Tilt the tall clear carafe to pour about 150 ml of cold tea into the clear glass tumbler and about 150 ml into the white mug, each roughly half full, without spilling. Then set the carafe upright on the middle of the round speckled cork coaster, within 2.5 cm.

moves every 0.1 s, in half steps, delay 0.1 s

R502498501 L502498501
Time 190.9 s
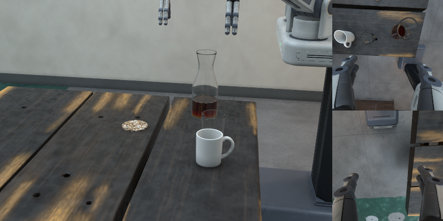C521 R504590752501600501483501401126t500425646i512574647m488574647e528533757 L559572629499600499517501598126t500575645i512426647m488426647e577522644

R502504501 L502502501
R502516501e500520500 L502516501e500520500
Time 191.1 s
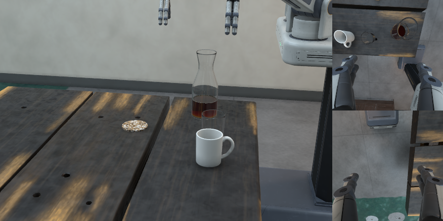C521 R504590752501600501483501401126t500425646i512574647m488574647e528533757 L559572629499600499517501598126t500575645i512426647m488426647e577522644

R502532501e500536500 L502534501e500536500
R502542501e500544500 L502542501e500546500
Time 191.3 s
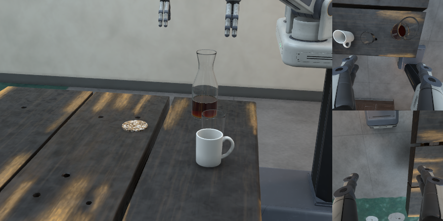C521 R504593752501600501483501401126t500425646i512574647m488574647e528535757 L559575629499600499517501598126t500575645i512426647m488426647e577523644

R502540501e500542500 L502538501e500542500
R502530501e500534500 L503530502e503532499
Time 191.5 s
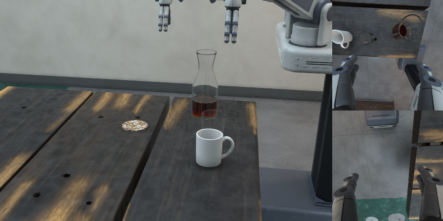C521 R504598752501600501483501401126t500425646i512574647m488574647e528540757 L559580629499600500517501598126t500575645i512426647m488426647e577528644

R502514501 L503514502
L502502501
